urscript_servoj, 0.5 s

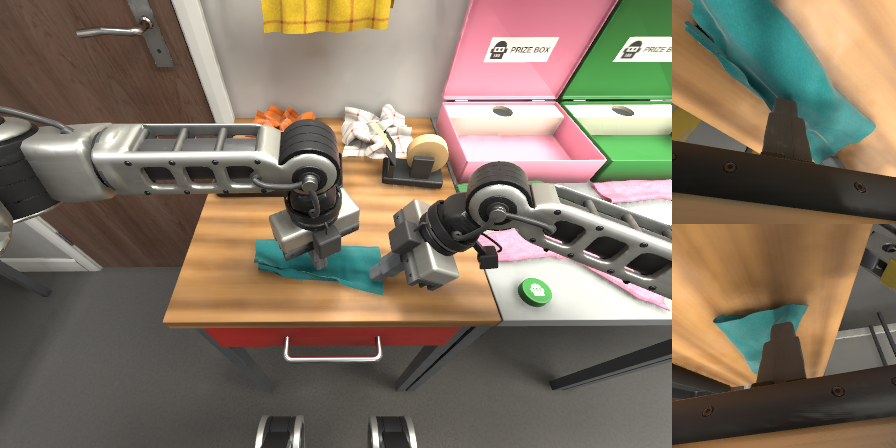R joints 44 48 -64 121 -106 67 149, 343 -67 832, 0 53 -85, -100 -6 -4, 0. L joints 75 22 -91 108 -106 87 114, 363 27 836, 1 -1 -100, 47 -88 1, 0. Torso joints 382. Base. Head 0 52. Camera 115 0 1248, 62 0 -79, 0 -100 0
servoj([0.7706, 0.8361, -1.1170, 2.1180, -1.8517, 1.1659, 2.5966]) # right
rq_move(255) # right
servoj([1.3086, 0.3792, -1.5931, 1.8775, -1.8447, 1.5254, 1.9942]) # left
rq_move(255) # left
set_torso([0.382])
set_base([0.000, 0.000, 0.0000])
set_head([0.0004, 0.9076])

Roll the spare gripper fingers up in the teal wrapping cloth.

servoj([0.7556, 0.7539, -1.1530, 2.0894, -1.9333, 1.1617, 2.6458]) # right
servoj([1.3043, 0.3827, -1.5966, 1.8768, -1.8498, 1.5213, 1.9912]) # left
rq_move(254) # left
